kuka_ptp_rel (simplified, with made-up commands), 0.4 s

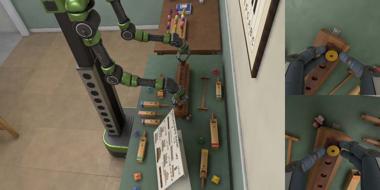R joints -2 2 78 19 -43 150, 533 -182 126, 1 0 -100, -93 -38 0, 30, tips 0 -24 145, 12 22 146, -12 23 147. L joints 4 3 77 -19 -43 -150, 532 275 125, 0 -1 -100, 91 42 0, 27, tips 0 23 145, 12 -22 146, -12 -21 145. Torso joints 838. Base. Camera 634 -1222 1481, -21 62 -76, 98 16 -14

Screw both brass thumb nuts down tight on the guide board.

R: PTP_REL {A1 2.20, A2 1.25, A3 -1.22, A4 11.00, A5 -6.68, A6 -19.89}
R: GRIP(30.3)
L: PTP_REL {A1 -2.39, A2 1.19, A3 -1.01, A4 -11.09, A5 -6.95, A6 20.02}
L: GRIP(29.9)
L: SET_index({index_x 0.0, index_y -0.9, index_z 0.1})
L: SET_middle({middle_x 0.0, middle_y 0.3, middle_z 1.0})
